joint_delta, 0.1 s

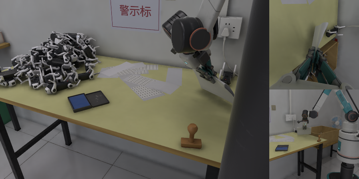R joints 6 35 151 -36 83 -12, 565 -201 115, 5 -60 -80, 13 -79 60, 2. Torso joints 56. Camera -78 297 487, 84 -27 -48, -32 -95 -3

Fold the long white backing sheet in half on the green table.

R476531517438532577498
